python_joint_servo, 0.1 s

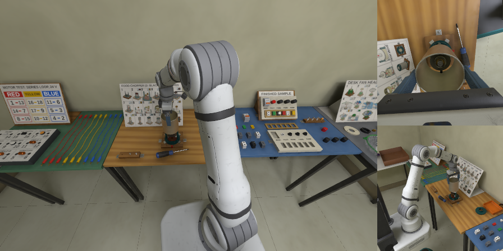R joints -13 24 98 0 57 113, 578 118 209, 1 1 -100, -98 18 0, 95. Torso joints 477. Base. Camera 3 133 710, 69 -15 -71, -21 -98 0
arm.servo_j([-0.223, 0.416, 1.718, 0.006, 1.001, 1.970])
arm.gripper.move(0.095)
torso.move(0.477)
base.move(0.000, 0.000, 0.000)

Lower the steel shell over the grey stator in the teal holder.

arm.servo_j([-0.223, 0.418, 1.724, 0.005, 0.993, 1.971])
arm.gripper.move(0.085)
